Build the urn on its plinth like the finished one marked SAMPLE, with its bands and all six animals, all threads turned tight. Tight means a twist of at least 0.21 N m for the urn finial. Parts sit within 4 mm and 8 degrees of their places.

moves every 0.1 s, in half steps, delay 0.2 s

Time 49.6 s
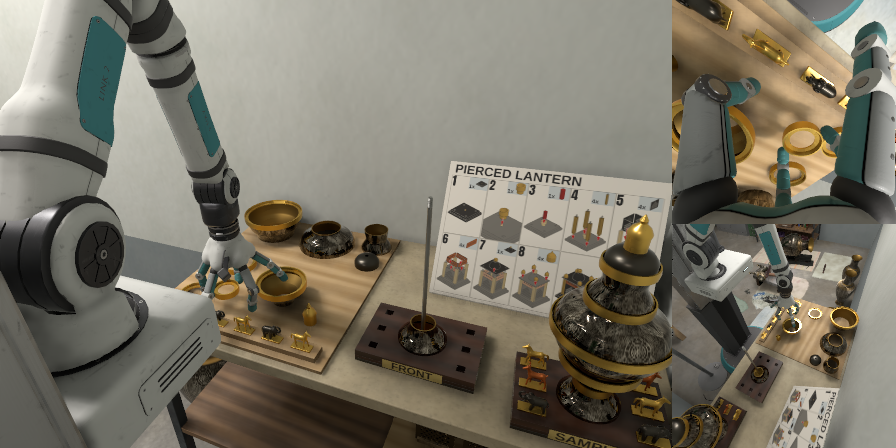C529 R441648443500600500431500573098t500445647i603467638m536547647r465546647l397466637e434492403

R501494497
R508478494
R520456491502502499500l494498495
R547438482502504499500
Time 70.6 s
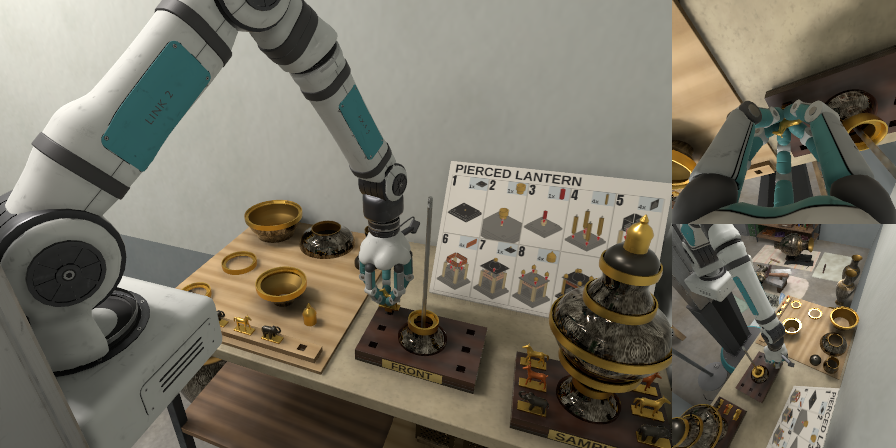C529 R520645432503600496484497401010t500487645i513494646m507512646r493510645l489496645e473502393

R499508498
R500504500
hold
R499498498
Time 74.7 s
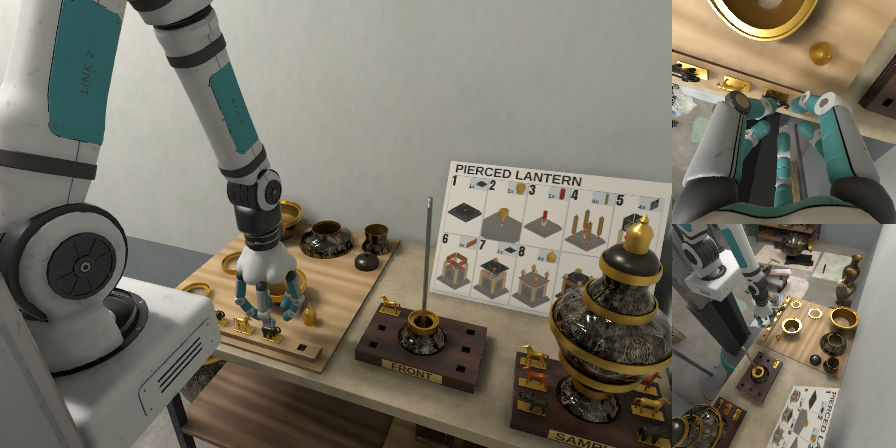C529 R465639415501600500550500413038t500473646i526491647m516522647r484522647l474492646e445482384

R501500497500500500500
hold
hold
R500524500500502500500
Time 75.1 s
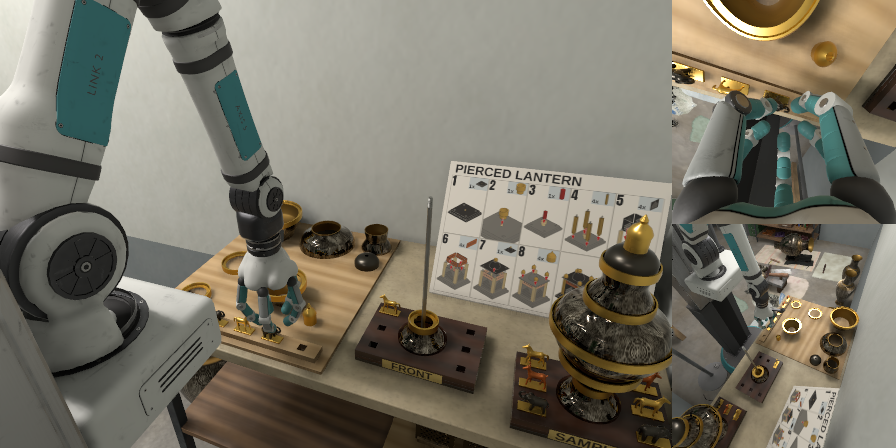C529 R465641415500600500550500413038t500473646i526491647m516522647r484522647l474492646e446483385

R500546500500504500500
R500548500
R502534499
R501518497
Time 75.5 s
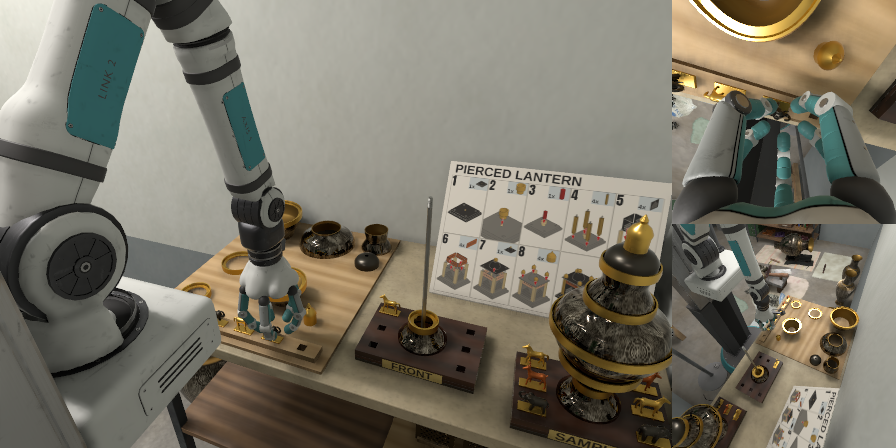C529 R465648416500600500548500412038t500473646i526491647m516522647r484522647l474492646e450488391

hold
hold
Rt500501500i498501500m499498500r501499500l501500500
Rt500505500i495502500m497496500r503496500l504501500
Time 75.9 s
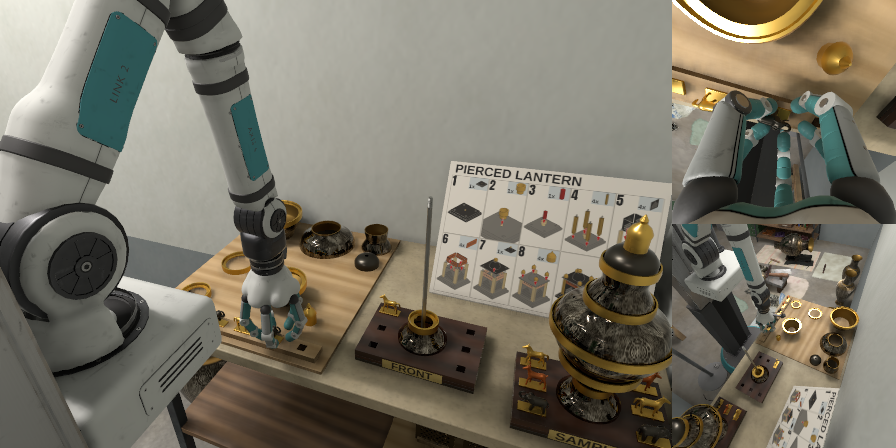C529 R465650416500600500548500412038t500473646i526491647m516522647r484522647l474492646e451489393

Rt500508500i492503500m495493500r505493500l508502500
Rt500510500i495502500r506491500l510503500
Rt500505500i494502500r503496500l505501500
Rt500501499r502497499l502500499
Rt500504497i495501497m498496497r502497497l506501496
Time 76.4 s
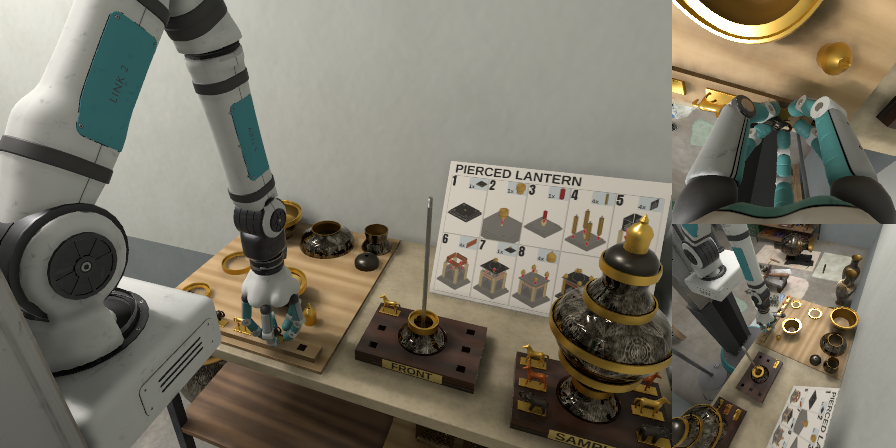C529 R465650416500600500548500412023t500480647i520494647m511516647r489515647l479494648e451489393

Rm498497498
R501496497t500505498i496501497m498496498r502497498
R501486497t500504499i498501500
R501474497r501499500l506499498
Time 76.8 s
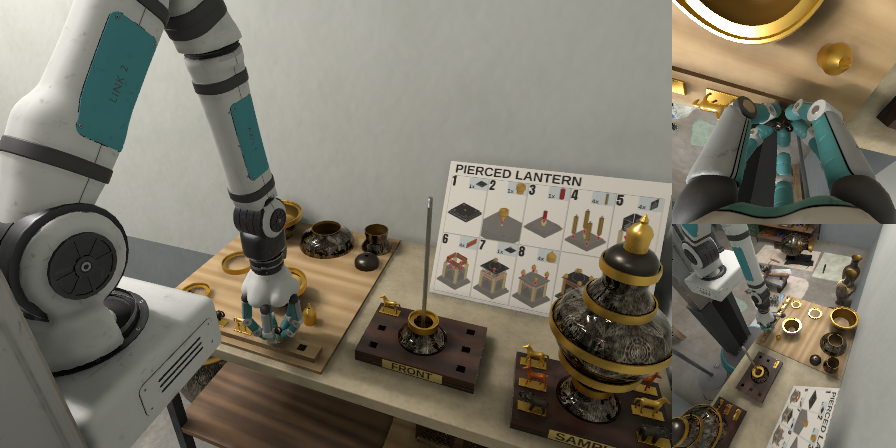C529 R465650416500600500548500412018t500481646i514495644m510513645r491512644l480495646e451489393

R501464497
R499460498
R499472498
R499488498m498499499l506497498
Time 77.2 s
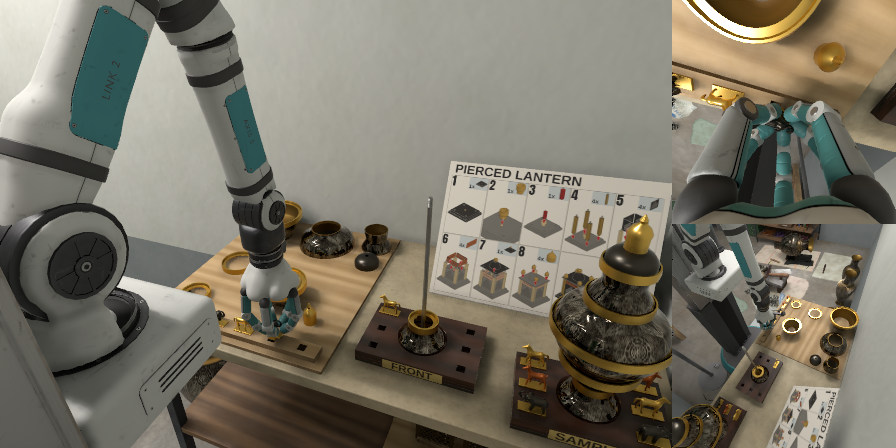C529 R465645416500600500548500412016t500482647i513496645m510512645r492511644l481496646e448485388

hold
hold
R508482494
R521464488501502502500
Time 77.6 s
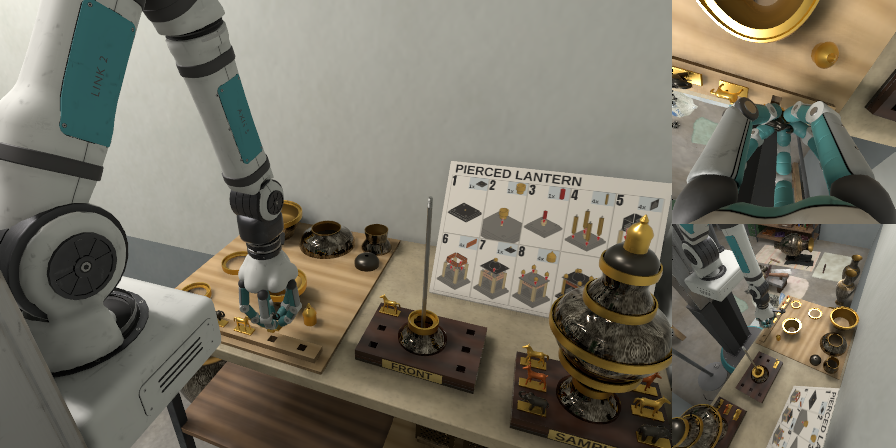C529 R465642416500600500548500412016t500482647i513496645m509513645r492511644l481495646e447484386

R549460472504502503500
R577468457504500505500
R600476446506500504500
R611480441508502503500
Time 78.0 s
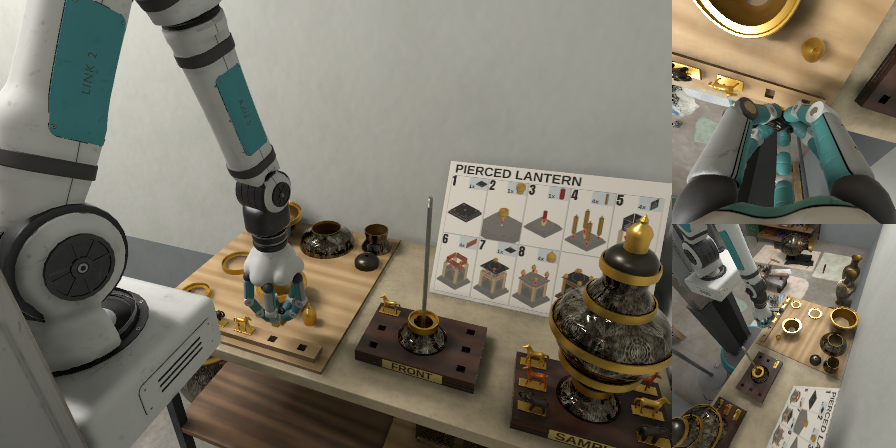C529 R472636412499600501548502412016t500481647i513496645m509513645r492511644l481495646e448480377

R614484437509504500500
R616486436512506497500
R614488433515510495500
R613492431517514494500
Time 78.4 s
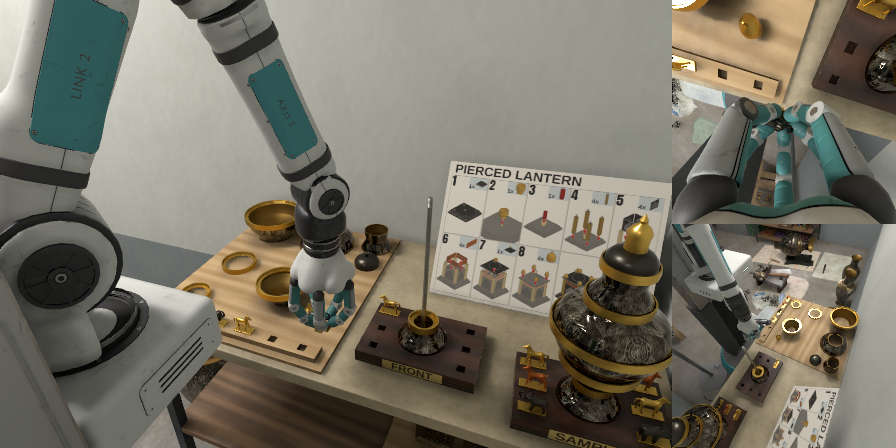C529 R496632400497600508546509412016t500482647i513496645m509513645r492511644l481495646e457481367

R612496433518518496500
R615498443517516499500
R619494470504506500500
R620488501491494500500
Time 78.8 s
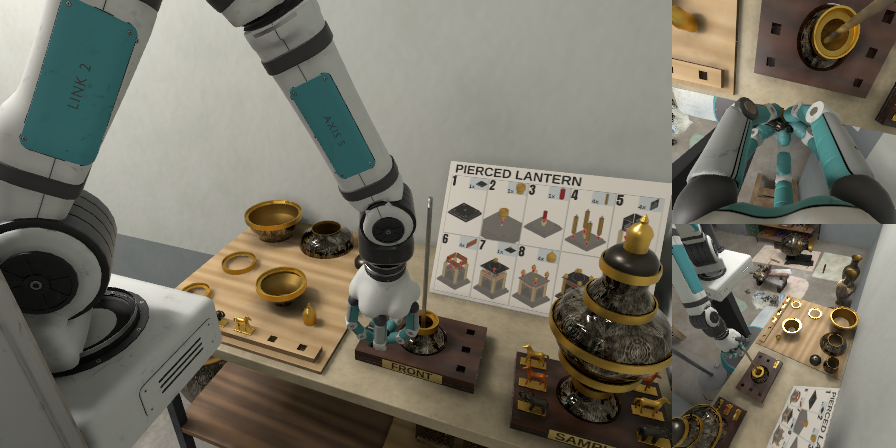C529 R520631386501598521536520409016t500482647i513496645m509513645r492511644l481495646e468485358

R609488524480486500500
R589494533476482500500
R558512528480484500500
R529530515488490499500
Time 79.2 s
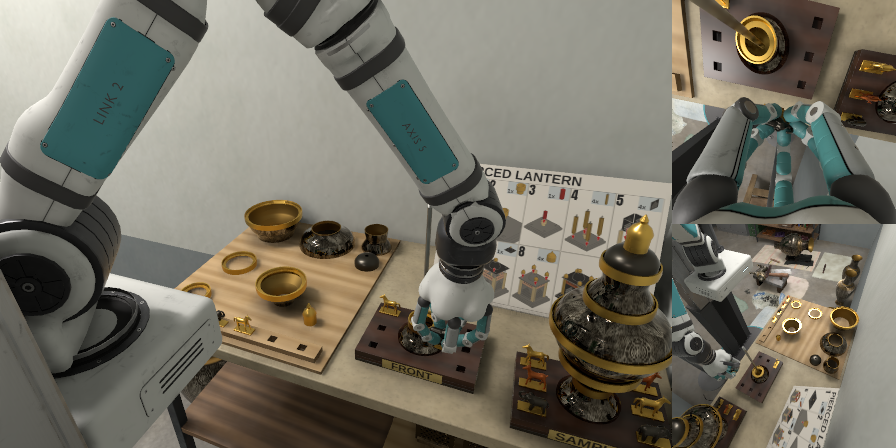C529 R545629386499599514541514410016t500482647i513496645m509513645r492511644l481495646e479493363

R511552504
R500564500
R497560499
R497544499
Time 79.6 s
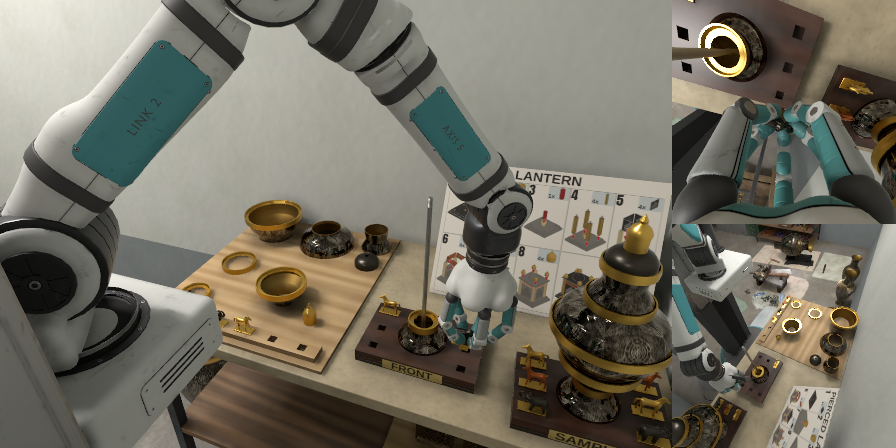C529 R551638389498600507547507412016t500482647i513496645m509513645r492511644l481495646e487501366

R497522499m498500499
R497506499
hold
hold
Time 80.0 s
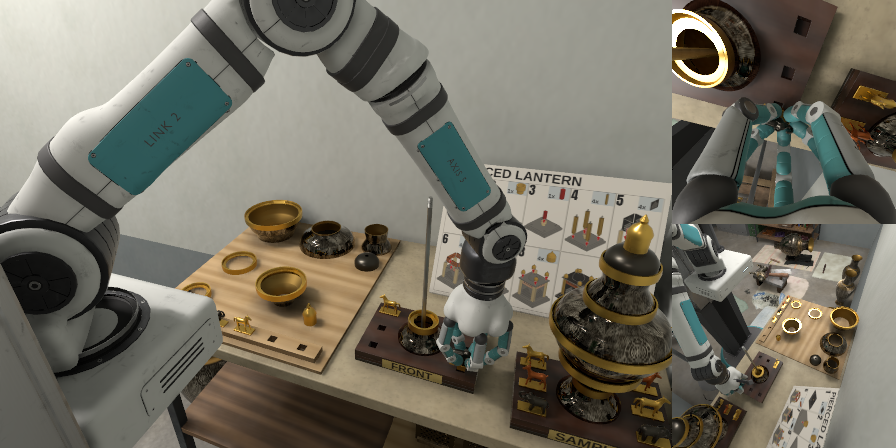C529 R551646389498600507546507412016t500482647i513496645m508513645r492511644l481495646e490505367

hold
hold
R496496500
hold
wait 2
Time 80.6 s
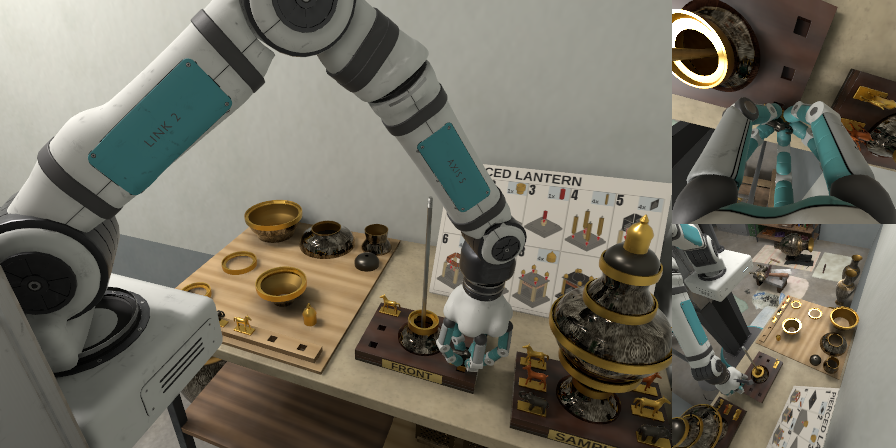C529 R551646390498600507546507412016t500482647i513496645m508513645r492511644l481495646e489505367

R497502499501496502500
R498508501501492502500m500499499
R498510501501494502500
R498510501
hold
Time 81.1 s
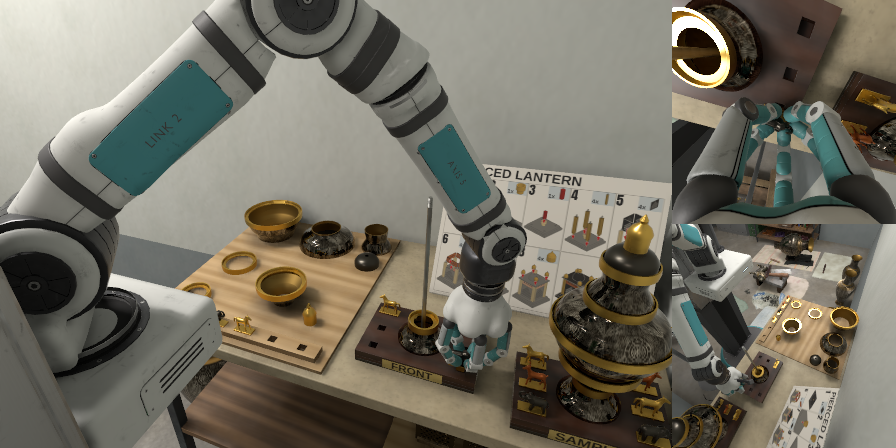C529 R551647390497600507549508413016t500482646i513496645m508513644r492511644l481495646e491506368

hold
Rm500498500l503500499
R499498498
hold
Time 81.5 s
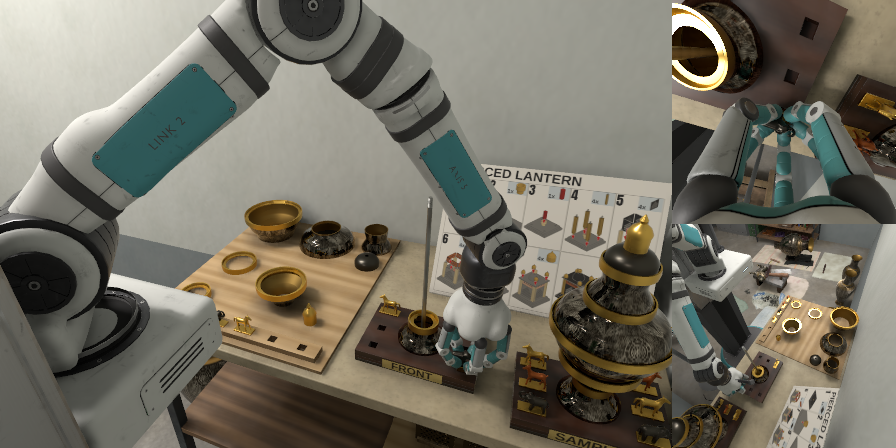C529 R551649390497600507550508414015t500482646i513496645m508513644r492511644l482494646e491507368

hold
R499488498
R499480498
R497482499t500503498l504499499
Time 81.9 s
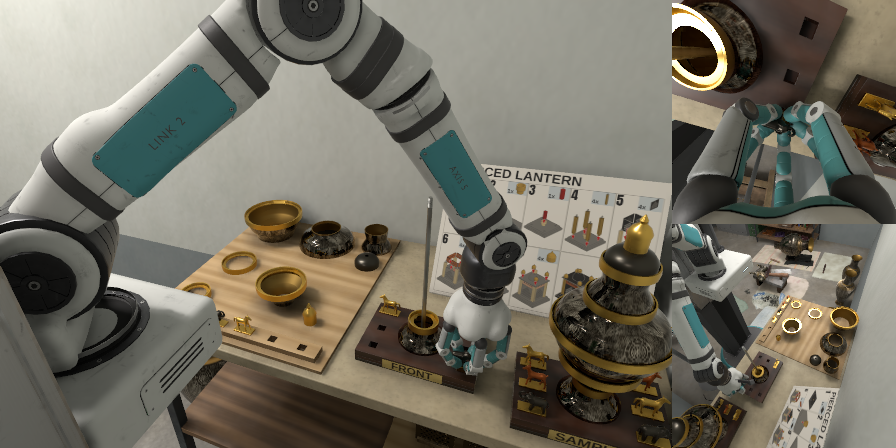C529 R551648390497600507550508414014t500482646i513496645m509512644r492511644l482494646e491506368

hold
hold
hold
R498502501492500502500
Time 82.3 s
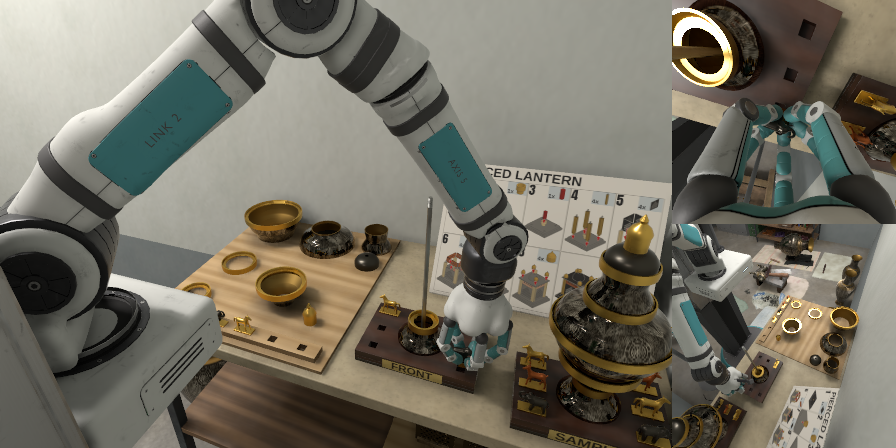C529 R551646390497600507550508414013t500484645i513496645m509511644r492511644l483495646e490505367

R497506504485500505500
R495508504485498505500
R495510503491498504500
R496508502496500502500
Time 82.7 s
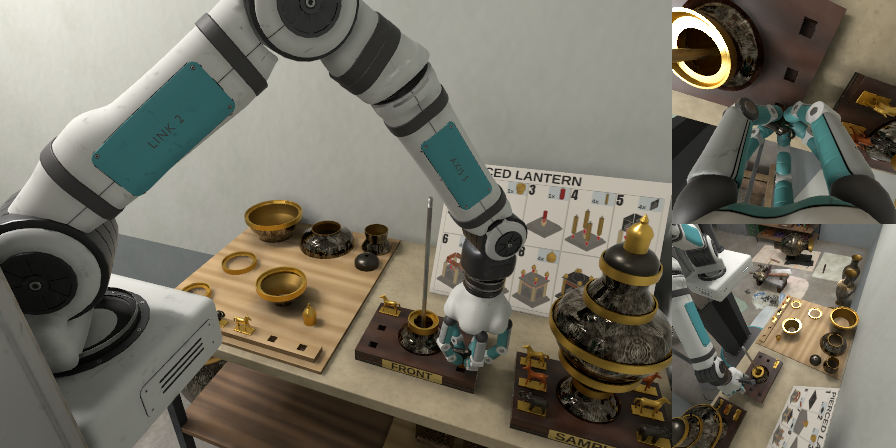C529 R550647390494600500550503413013t500484645i513496645m509511644r492511644l483495646e491507370

R497508499
R499504498
hold
hold
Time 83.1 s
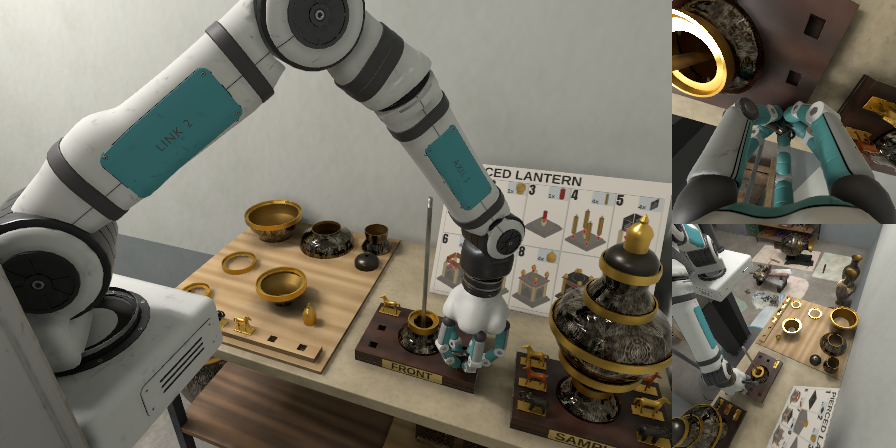C529 R550650391493600497550501413013t500484645i513496645m509511644r492511644l483495646e492509371

R497504499
R497508499t500501500l503499499
R497506499l501500500
Rt500499500m500501500l499500500
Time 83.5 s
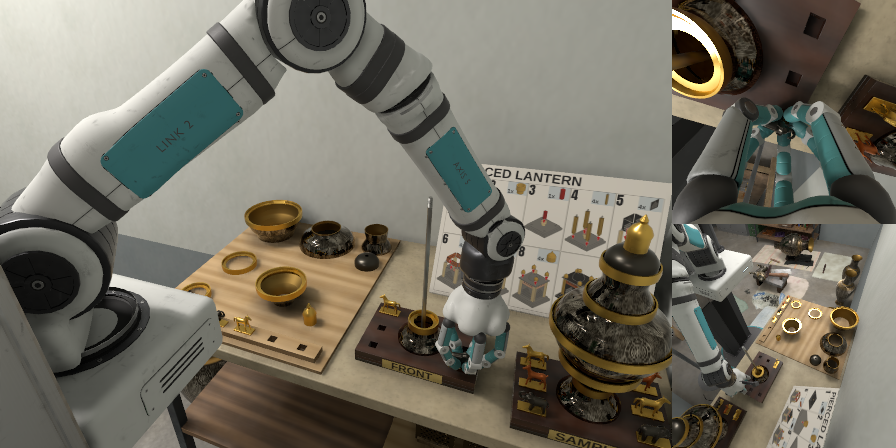C529 R550651391493600497550501413013t500484645i513496645m509511644r492511644l483495646e492510371

Ri501500500r499501500
Rt500498500i502499500m501501500l499499500
Rm501501500r499502500l499499500
Rt500496500i504499500m502503500r498503500l497498500
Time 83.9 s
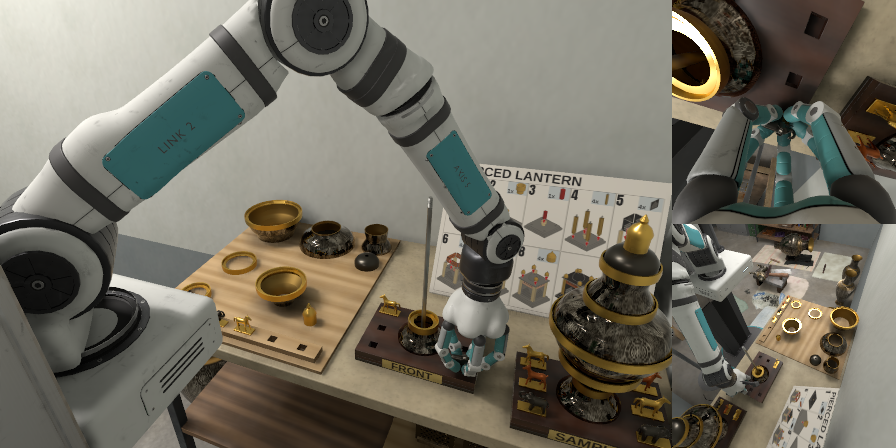C529 R550651391493600498550501413015t500483645i513496645m509512644r491511644l481495646e492510371

Rt500493500i507498501m504505501r496506501l494497500
Rt500491501i508498502m504506502r495506502l493496501
Rt500492502i507498502r496505502l493496501
Rm502504501r497504501
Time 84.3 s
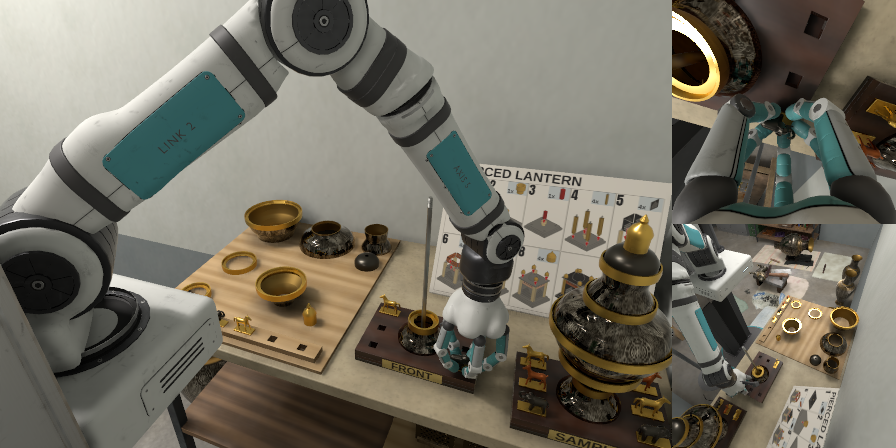C529 R550651391493600497550501413026t500476645i519494645m512516645r488516645l477493646e493510371

Rt500500501l500499500
Rt500502500i501499500l503501500
R499498498t500503500r500501501
hold
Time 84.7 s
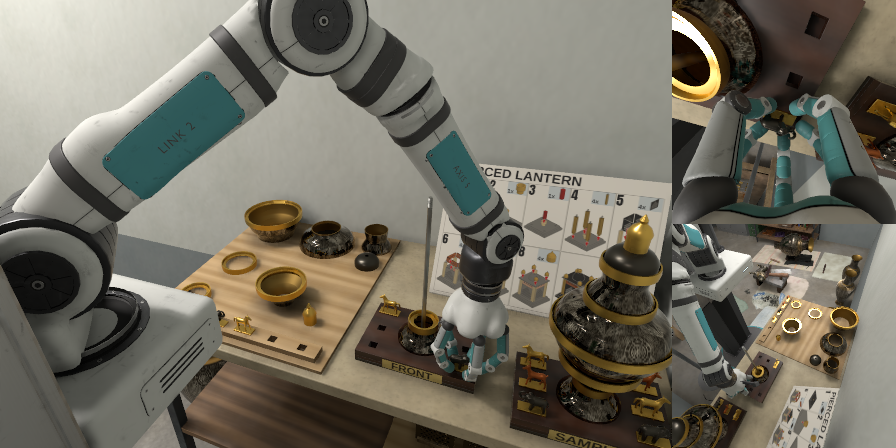C529 R550651391493600497550501413034t500473647i523493647m514520646r485520646l474491647e492510371

Rl501501500
hold
R497486499
R497464499
R496444497t500499500i501500500m501501501r499501500l499500500
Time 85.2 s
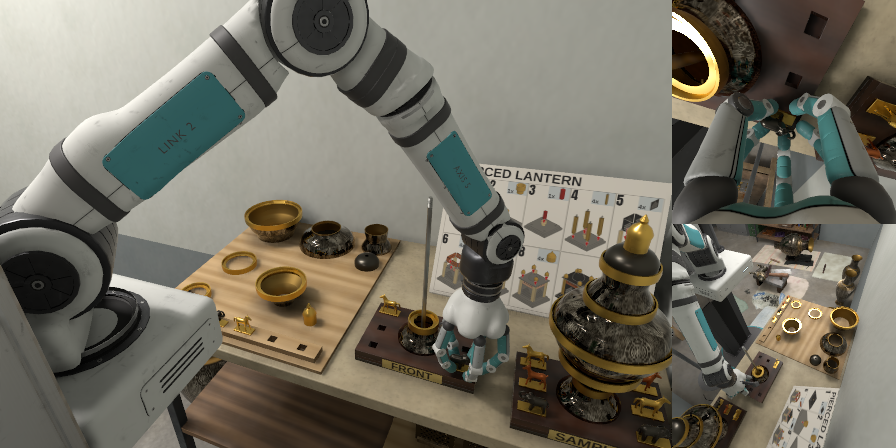C529 R550651391493600497550501413034t500475647i523492647m514520646r485520647l476492647e492510371

R495438494501496502500
R492444477504486505500
R481456451509468509500i501500500
R468466438511452510500
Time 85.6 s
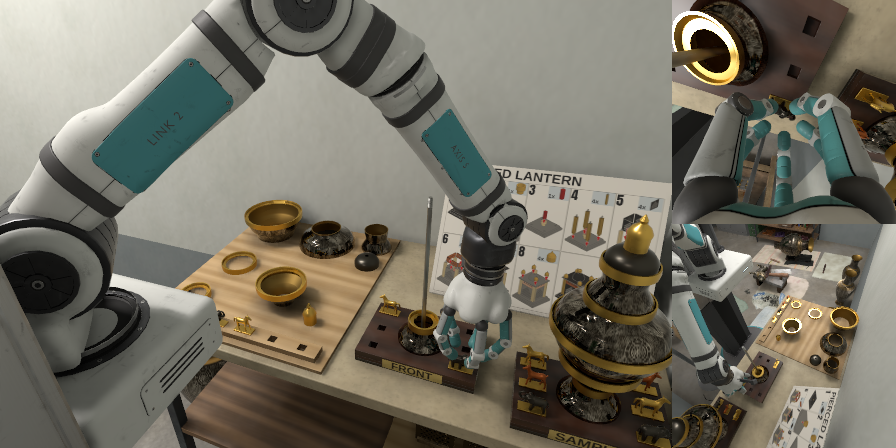C529 R550640390492600498552502415035t500474647i524492647m515521647r485521647l475492647e487503368

R454472440513442509500
R440474462512438506500
R425472491510434502500
R412472520505434497500
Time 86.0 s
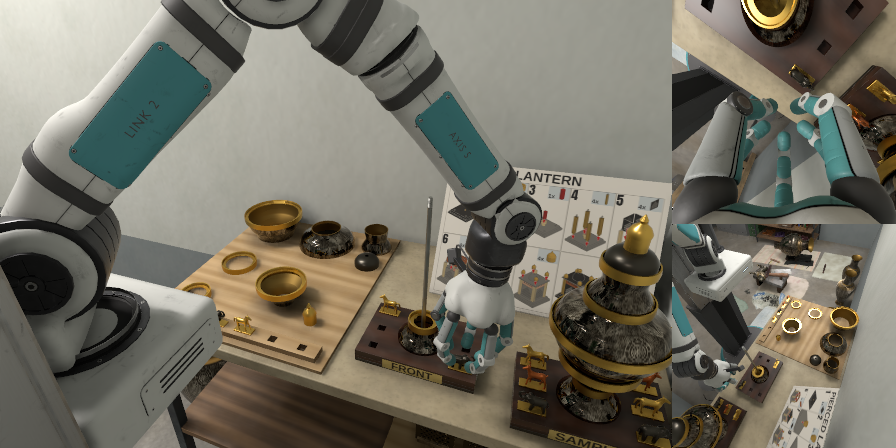C529 R542633378486599503578513439036t500474647i525492647m515521647r485521647l475492647e482495361

R403474539504434494500
R399480553503434492500
R396488561503434492500
R395498563503434492500
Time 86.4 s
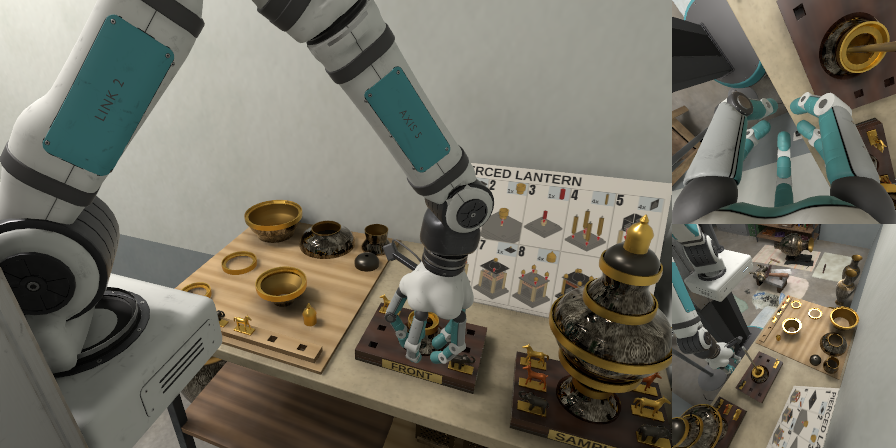C529 R524628383488599500598511484036t500474647i525492647m515521647r485521647l475492647e468485364

R397506562503434492500
R396512561504434494500
R394516557502434495500
R396516556503434496500
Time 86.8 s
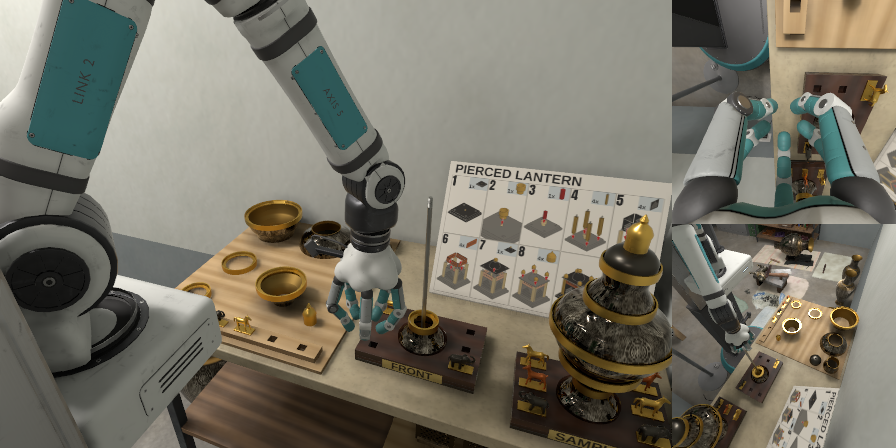C529 R502628397496600498595505532036t500474647i525492647m515521647r485521647l475492647e455480369

R395516554503434496500
R394512552504434498500
R392506552503434501500
R394502548503436501500
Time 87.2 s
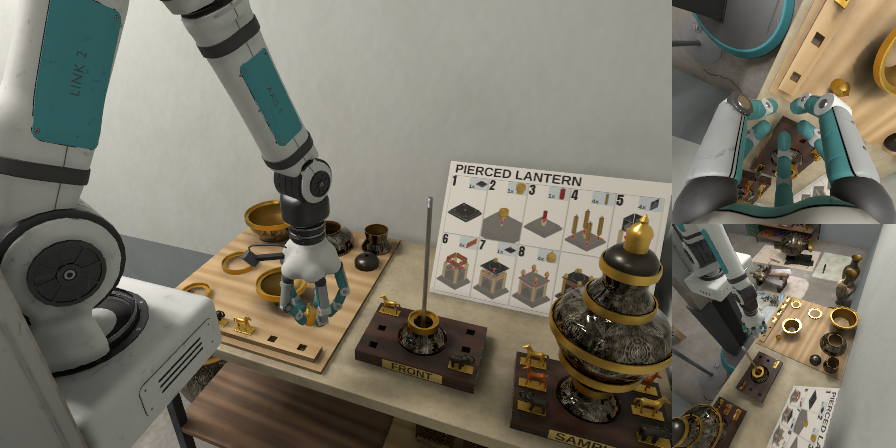C529 R479632409501600498568501573036t500474647i525492647m515521647r485521647l475492647e446479375

R398502546503436501500
R412506538502446504500
R434512529502460504500
R462522518502476504500
